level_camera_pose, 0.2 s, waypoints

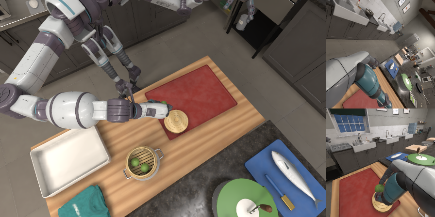R 1 721 317, 24 81 53, 94 -5 -35, 16, tips 23 31 153, 23 82 155, 9 55 83. L 381 566 761, -28 32 -91, -94 -29 19, 119, tips 21 14 152, 30 -130 154, 6 -130 154. Base. Camera 996, 0 92 38, 100 0 0
R500680329524581553594495465016t500500500i500500500m500500500 L595641440472532409406471519119t500500500i500500500m500500500 B500500500

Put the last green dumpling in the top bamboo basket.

R495677317525581553593495463002t500504499i500496499m500500501 L595642440472532409406471519119
